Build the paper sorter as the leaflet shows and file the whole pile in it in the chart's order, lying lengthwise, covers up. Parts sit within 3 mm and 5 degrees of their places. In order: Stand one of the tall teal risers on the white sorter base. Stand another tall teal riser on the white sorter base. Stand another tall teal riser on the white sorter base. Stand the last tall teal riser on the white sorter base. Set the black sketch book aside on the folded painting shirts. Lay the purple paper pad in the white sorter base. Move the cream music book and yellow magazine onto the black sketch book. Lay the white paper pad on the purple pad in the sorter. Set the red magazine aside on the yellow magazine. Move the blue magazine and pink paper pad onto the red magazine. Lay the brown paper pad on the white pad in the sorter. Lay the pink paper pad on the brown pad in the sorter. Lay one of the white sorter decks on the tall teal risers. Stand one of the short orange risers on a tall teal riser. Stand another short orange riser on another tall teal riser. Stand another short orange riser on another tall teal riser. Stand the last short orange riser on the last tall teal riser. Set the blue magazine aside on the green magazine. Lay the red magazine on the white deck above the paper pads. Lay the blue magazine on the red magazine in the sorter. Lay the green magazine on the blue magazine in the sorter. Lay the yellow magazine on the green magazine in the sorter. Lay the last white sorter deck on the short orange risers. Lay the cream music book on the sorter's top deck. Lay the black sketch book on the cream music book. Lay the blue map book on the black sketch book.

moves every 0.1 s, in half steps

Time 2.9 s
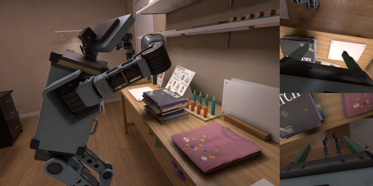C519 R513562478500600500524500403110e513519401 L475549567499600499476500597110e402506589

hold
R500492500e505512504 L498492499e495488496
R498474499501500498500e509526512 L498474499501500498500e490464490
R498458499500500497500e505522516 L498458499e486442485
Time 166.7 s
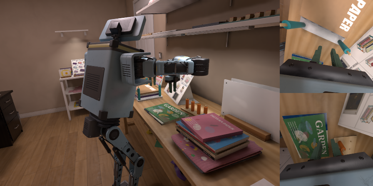C519 R556601540501600500584499555030e579542467 L521602599499600499585501553030e458553639

R559500429500492500500 L550500407498492499500e571498443
R560502430500494500500 L551502409500494500500e570494437
R557504431500494500500 L552502411500494500500
R550504440500494500500 L547504418
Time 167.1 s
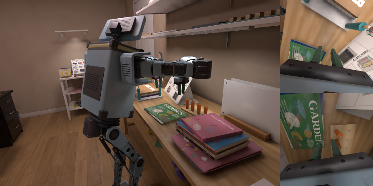C519 R569602525501600500580500559030e574542448 L533603579499600498582502558030e473553625

R543500450500496500500 L539502429498496499500
R532500464 L530502447
R521500476 L521500466
R511500488 L510500483
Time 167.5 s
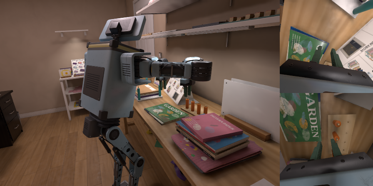C519 R577602516500600500579500561030e570542440 L540603566499600498581502559030e481553614

hold
hold
hold
L500500500
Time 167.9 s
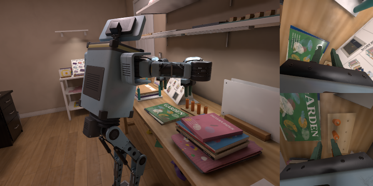C519 R577602516501600500579500561030e570542439 L540603566499600498581502559030e481553614

hold
B499497498
B498493494
B497489489
B496484485
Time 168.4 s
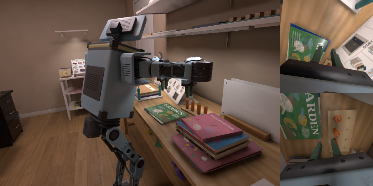C519 R578602511501600499580500559030e570542435 L542603562499600498582502558030e484553611

B494480481
B493476477
B492473474
B492470471
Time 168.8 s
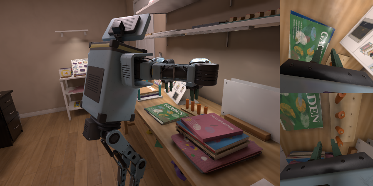C519 R582602496501600499584500555030e568542417 L549603548499600498585502553030e495553598

B491467469
B490466467
B489465466
R498500499 B489464465
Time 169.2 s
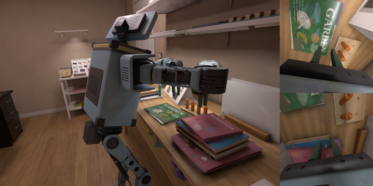C519 R586602465501600499589500545030e564542391 L559603521499600498590502543030e509553579

B489463465
B489464465
B490465466
B491467468
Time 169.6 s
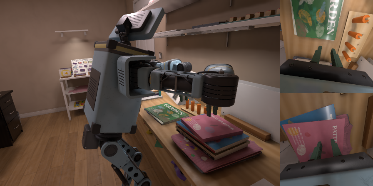C519 R586602435501600500594500535030e557542364 L565603494499600498594502533030e523553557

B491469471
B492472473
B493475476
B494479480
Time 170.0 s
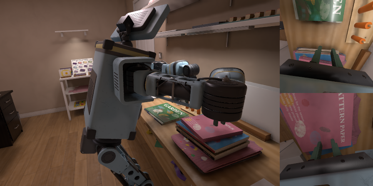C519 R585602411500600500596500527030e550542343 L569603472498600498597502525030e531553538

B495483484
B496487487
B498491492
B499496496
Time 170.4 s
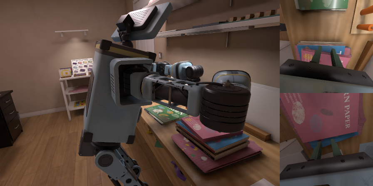C519 R583602401500600500597500524030e545542334 L569603462498600498598502521030e535553529

hold
hold
hold
hold
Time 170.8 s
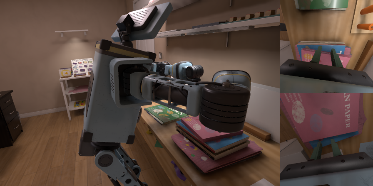C519 R583602400500600499597500523030e545542333 L569603461498600498598502521030e535553529

hold
hold
hold
R509510494500498500540 L508512493502498501540
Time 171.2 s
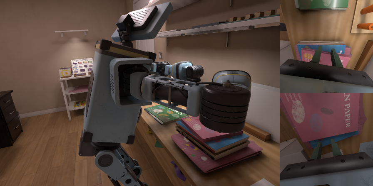C519 R583602400501600499597500523030e545542333 L570603461498600498598502521030e535553529

R517522488497498500500 L514522488503496500500
R517530488497498500500 L515530486
R513530492 L510532490503498500500
R507532498 L505534494
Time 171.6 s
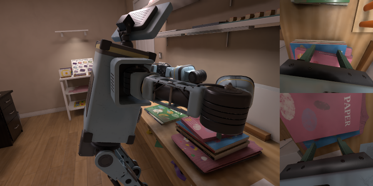C519 R586609398500600498597500525070e546543334 L572610458498600501597502523070e535556524

R502530501 L502528494
R499518504 L501516496
R498506506 L501506496
R496500512 L503502490
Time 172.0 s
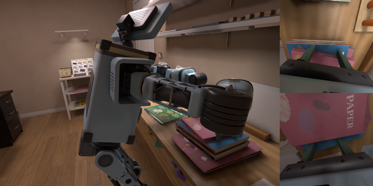C519 R586612399500600498597500525070e547544335 L573613457498600501597501524070e535557523

R495500516 L503500482
R497500518 L503500482
R497500518 L503500482
hold
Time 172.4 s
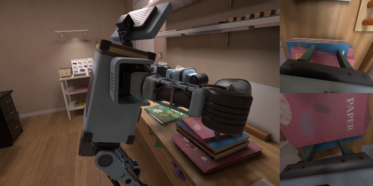C519 R586612400501600496597500523070e548545336 L573613456498600503597501525070e535557520

L502500481
hold
hold
R496482519 L502482481
R494462521504498501500 L502462484
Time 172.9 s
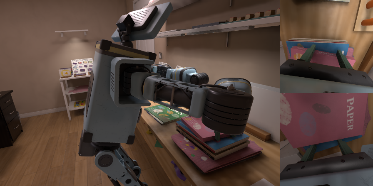C519 R586610400501600496597500523070e548545336 L573612456498600503597502524070e535557520

R488442533504500501500 L500440497494506498500
R478434549504504501500 L495432514494508498500
R472438574504506501500e534480531 L493436540494510498500e500468553
R469448594504506501500 L491446558493512500500e496472572
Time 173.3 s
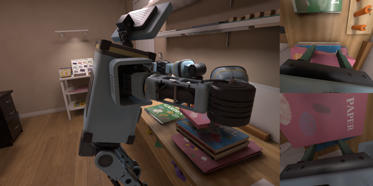C519 R583599407501600495598500519070e552541339 L573600463498600503598501520070e536551527

R467458608504508501500 L489456572493512500500
R463466612507508500500 L488466576494514501500
R465470614507508500500 L489470577494514501500
R467476613506508499500e555486587 L491474576494514501500
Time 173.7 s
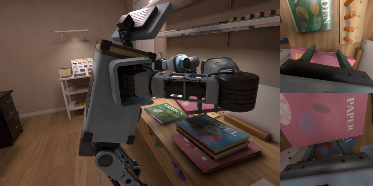C519 R575592429499600495600501509070e564539353 L570593486498600503599501510070e532548546

R469478614507510498500e550484593 L495476576494514501500
R472480614507510498500e544488598 L495480576494514501500
R474484608507508498500e536492595 L495484569494514501500
R479486597507508498500e528492586 L498486559494512501500
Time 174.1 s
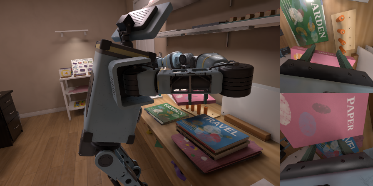C519 R569589449499600495600501500070e573537373 L570590507499600503600501501070e524547562

R484490578507506498500 L498490539496510502500
R491490558 L498492519496508502500
R496490539508500499500 L498492499
hold
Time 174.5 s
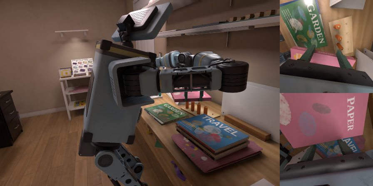C519 R568588457498600495600501496070e575536383 L570589514499600503600501498070e520546568

hold
hold
B501502503
B505506512
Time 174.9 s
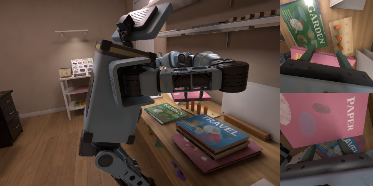C519 R568588458498600495600501497070e576536383 L569589515499600504600501499070e520546568

B509512526
B514518539
B518524550
R499494522507498498500 L500498483 B521529559
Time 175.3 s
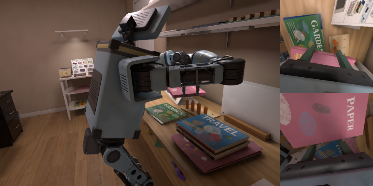C519 R570588482499600495599501510070e586536405 L564589539498600503599501511070e510546583

B523532567
B524534572
R496494519 B525536574
B525536574
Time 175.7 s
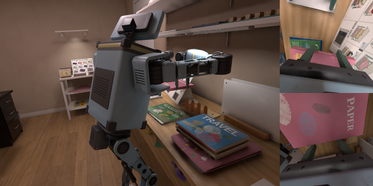C519 R566588523500600495595501532070e598537450 L548589577498600503594501533070e486546607

B524534571
B522531566
B519527558
B516523549
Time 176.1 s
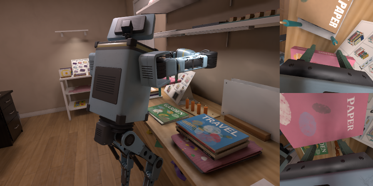C519 R555589557501600495587501549070e601537494 L527590607498600502586501550070e459546625

B513518537
B509511524
B504505511
hold
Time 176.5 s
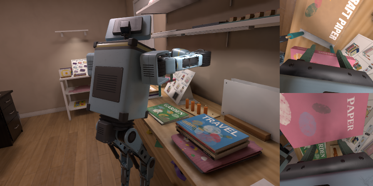C519 R550589568502600495584501555070e599537511 L519590616497600502583501556070e447546631

hold
hold
hold
hold
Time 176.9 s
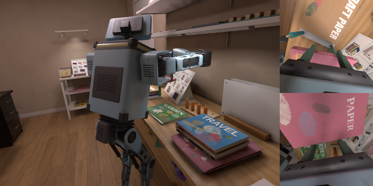C519 R550589567502600495584501555070e599537511 L519589615497600502583501556070e448546631

hold
hold
R480494527 L501496496
R468496546 L488498513
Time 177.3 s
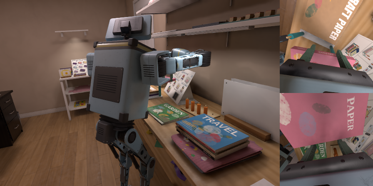C519 R549589569501600495584501554070e599537512 L518589617497600502583501556070e447546631

R455498566 L475500534
R444498581 L465502546
R437500590 L458502559
R432500594507500500500 L455502564494504498500
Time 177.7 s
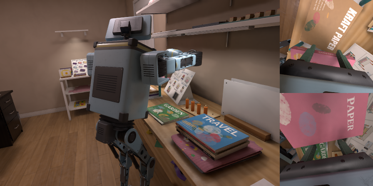C519 R539590584502600495584501555070e590537526 L508591632498600502583501556070e436547634

R429500591507504500500e433494579 L459502564494508498500
R428500589507508500500e431494571 L465502564496512499500
R427498583507512500500e425496566 L471502561496516499500
R427498577509516502500e424498561 L477502560493520500500
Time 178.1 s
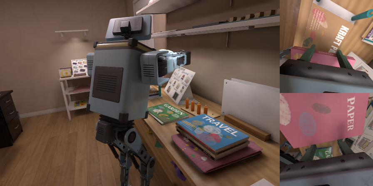C519 R525591600502600494588501548070e576537542 L498592650498600502587500549070e425547635

R427498577509520502500e421498555 L478502559493522500500
R427502577507518500500e416500552 L479506554494522501500
R435496573508516499500 L481502548496520499500
R442498567510514500500 L484504538496518499500
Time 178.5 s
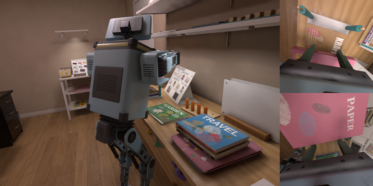C519 R513592611502600494593501537070e559538553 L491593664499600502593501538071e422546635

R455496556510508500500 L489500524
R471496546 L496498509494508501500
R484494531507502500500 L504498495
R492494521
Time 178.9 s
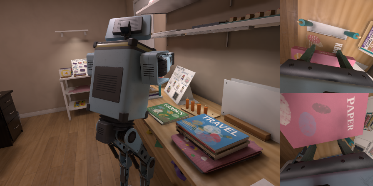C519 R507593617501600494594501533070e550538556 L488594671499600502594500534071e421546635

L511496478
hold
R494496515 L512498477
R495508514510500500500 L512512477
R495522514 L514526475494504498500
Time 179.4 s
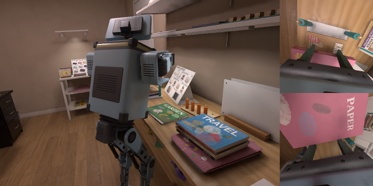C519 R507595617502600495594500533070e550539556 L487596671499600503594500534071e421547635

R495538514 L512542477
R494550515 L512554477
R494562515 L514566478e505524496
R495566516 L514570478
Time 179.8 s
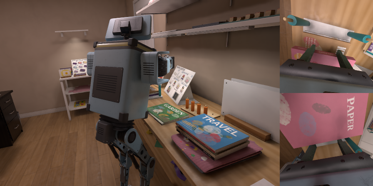C519 R507608617502600495594500533070e550546556 L487609671499600503594500534071e421552635

R494560515e489524502 L514564478
R494550515 L514554478
R494534515507500500500 L512540477
R495522514 L512528477
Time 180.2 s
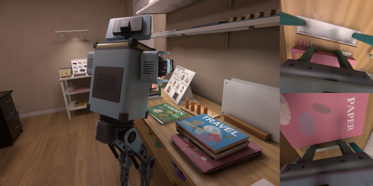C519 R507619617502600495594500533070e548552556 L487619671499600503594500534071e421557634

R496508512 L510514483
R497502508 L507506488
hold
L506502489
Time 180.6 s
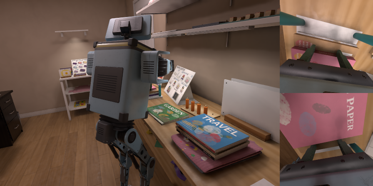C519 R507620617501600497594500533070e549552556 L487620671499600502594500534071e422557634

hold
hold
R500498500 L502500497
R499496494 L498498503
R503492490 L496494509
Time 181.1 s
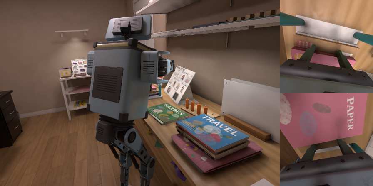C519 R506619617501600498594499533070e550552555 L487621671499600500594501533070e422558634

R505484486 L493488512
R504472488 L497482508
R504460491 L498474506
R511450486 L499468504
